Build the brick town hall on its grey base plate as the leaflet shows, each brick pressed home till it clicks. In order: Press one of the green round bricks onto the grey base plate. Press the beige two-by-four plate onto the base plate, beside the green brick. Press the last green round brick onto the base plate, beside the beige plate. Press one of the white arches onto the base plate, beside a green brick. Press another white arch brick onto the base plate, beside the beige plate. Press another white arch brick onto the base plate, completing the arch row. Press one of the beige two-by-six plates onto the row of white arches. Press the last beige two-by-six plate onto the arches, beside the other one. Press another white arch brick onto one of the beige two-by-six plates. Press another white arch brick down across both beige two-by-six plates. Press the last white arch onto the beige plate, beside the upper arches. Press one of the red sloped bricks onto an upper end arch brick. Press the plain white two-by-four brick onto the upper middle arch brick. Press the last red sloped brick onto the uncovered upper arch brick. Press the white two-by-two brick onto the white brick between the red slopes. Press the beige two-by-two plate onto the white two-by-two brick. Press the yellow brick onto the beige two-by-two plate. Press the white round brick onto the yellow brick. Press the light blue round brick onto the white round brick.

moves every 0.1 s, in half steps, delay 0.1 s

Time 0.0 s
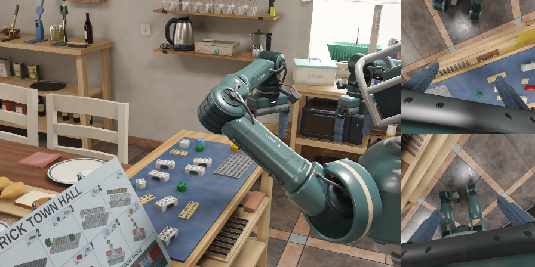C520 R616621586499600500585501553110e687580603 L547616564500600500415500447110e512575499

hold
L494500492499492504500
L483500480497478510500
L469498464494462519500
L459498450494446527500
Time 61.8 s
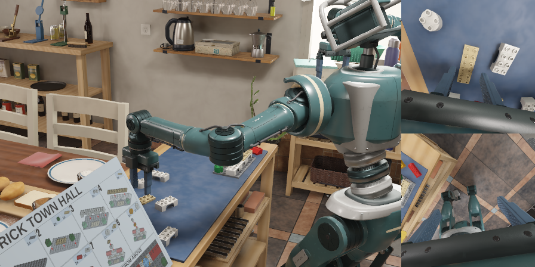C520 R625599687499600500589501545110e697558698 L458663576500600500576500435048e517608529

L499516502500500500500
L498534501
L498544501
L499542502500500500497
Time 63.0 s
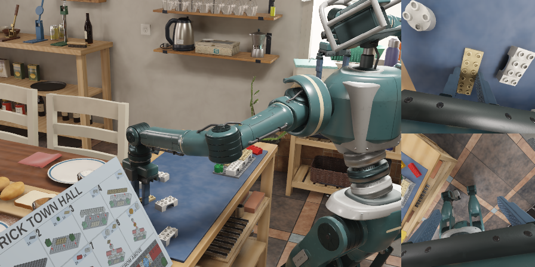C520 R625600687499600500589501545110e697558698 L458672576500600500576500435031e516607530

L529460521500498500500e509506492
L558470545500494500500e512504489
L583480563500490500500e509504492
L596486575501488498500e502504499
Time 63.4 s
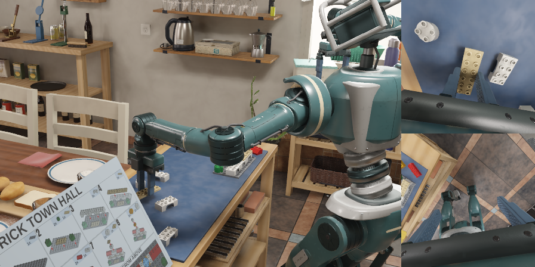C520 R625599687499600500589501545110e697558698 L464665581500600500577500436031e518608528

L602490579501488498500e494500507
L603492579501490498500e485496514
L606494578501490498500e479494521
L605494580501488498500e470490529
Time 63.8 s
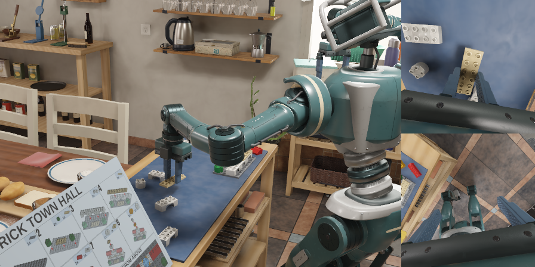C520 R625600687499600500589501545110e697558698 L484663597499600499582500442031e517608529

L603496579502488499500
L605496580501488498500
L605498580501488496500
L604498577501488496500
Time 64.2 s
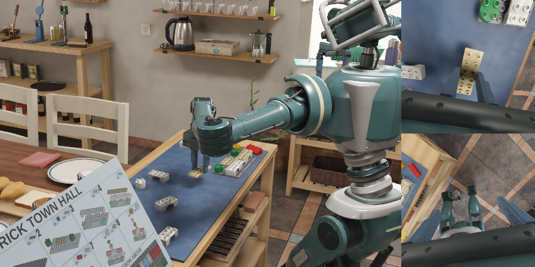C520 R625600687499600500589501545110e697557698 L505662613499600500586501449031e509604538

L602500577501488498500
L597504573501490498500
L577510557501492498500
L553512539501494498500
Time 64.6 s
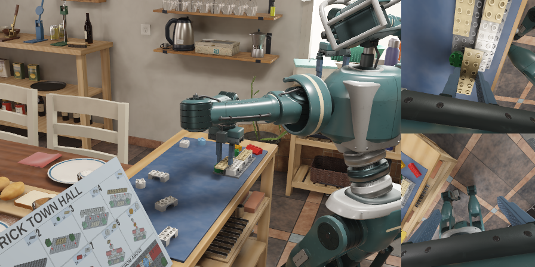C520 R625600687499600500589501545110e697557698 L526662629499600500590501457031e498595560

L527508521
hold
hold
hold
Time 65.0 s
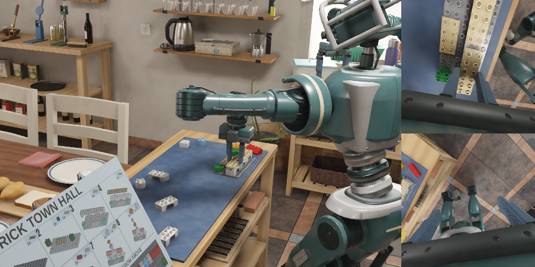C520 R625600687499600500589501545110e697557698 L533663634500600500591500459031e495593571

hold
L500506506
L502512509
L500512506
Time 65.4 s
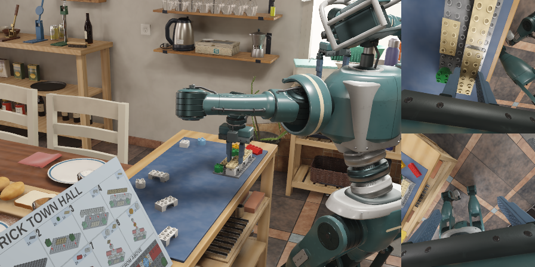C520 R625599687499600500589501545110e697557698 L533664635500600500591500459031e495593571

L499508504
L501504502
L505504504
L501504504
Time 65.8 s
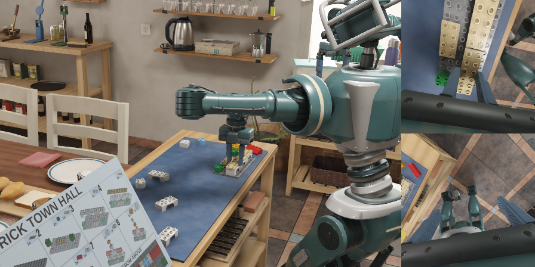C520 R625599687499600500589501545110e697557698 L533665636500600500591500459031e495593573

L499502504
hold
L502502501
hold
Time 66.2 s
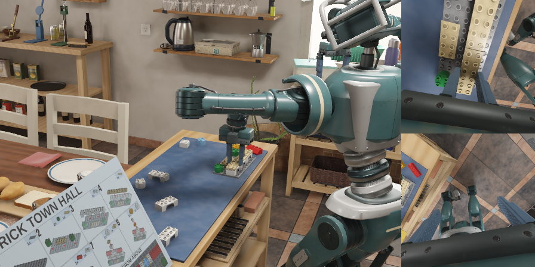C520 R625600686499600500589501545110e697558698 L533665636500600500591500459031e495593574

L500504500
L498508499
L499514498
L497520497
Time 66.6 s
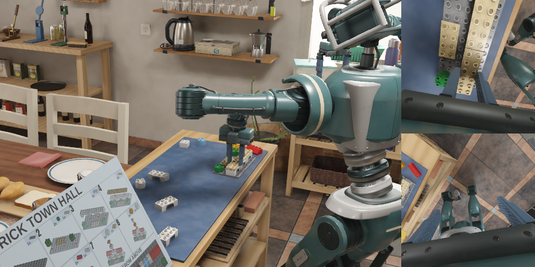C520 R625599687499600500589501545110e697557698 L533666636500600500591500459031e495593574

L497524495
L495530494
L495534494
L495532494
